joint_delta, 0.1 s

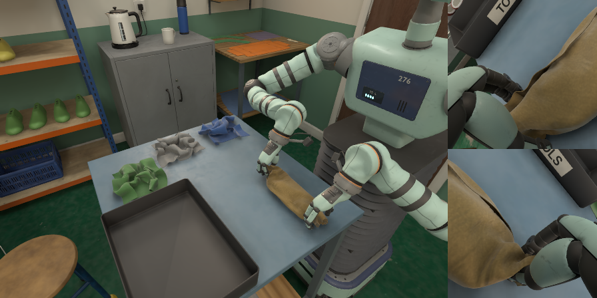R joints 53 43 -54 123 72 -116 113, 445 -106 18, -14 0 -99, 99 0 -14, 0, tips 11 32 105, 18 43 106, 2 41 105. L joints 40 33 -39 124 63 -123 98, 448 104 22, -8 0 -100, -99 7 8, 52, tips 13 -7 104, 18 -72 105, 3 -71 105. Torso joints 202. Base. Camera 881 332 576, -42 -68 -60, -85 53 -1

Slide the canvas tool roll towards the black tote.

Rt506534481i497478487m502489494 L497501497505486506498501t500501500i500499500m500500500 B500500500
